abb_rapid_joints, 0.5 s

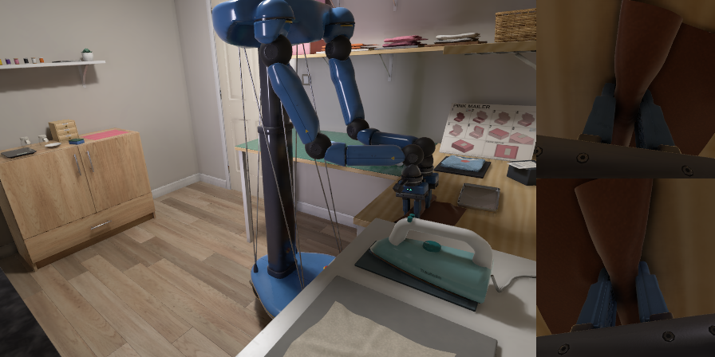R joints -23 18 75 -2 -87 -67, 534 -37 817, 11 0 -99, -99 0 -11, 25. L joints -17 16 77 -2 -88 -73, 535 82 816, 9 0 -100, 100 0 9, 25. Torso joints 732. Base. Camera 831 -1129 1380, -63 69 -36, 76 65 -6
T_ROB_R: MoveAbsJ [-22.6,17.8,74.8,-2.3,-86.9,-67.3], vmax, fine, tool0;
T_ROB_R: g_MoveTo 24.9;
T_ROB_L: MoveAbsJ [-17.1,15.9,77.4,-1.5,-88.1,-72.8], vmax, fine, tool0;
T_ROB_L: g_MoveTo 25.0;
Set_torso [731.6];
Set_base [0.0,0.0,0.0];

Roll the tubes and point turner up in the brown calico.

T_ROB_R: MoveAbsJ [-22.3,19.3,72.8,0.6,-94.0,-68.1], vmax, fine, tool0;
T_ROB_R: g_MoveTo 21.4;
T_ROB_L: MoveAbsJ [-16.7,17.3,75.7,0.7,-94.9,-72.9], vmax, fine, tool0;
T_ROB_L: g_MoveTo 21.0;
Set_base [0.1,0.0,0.0];
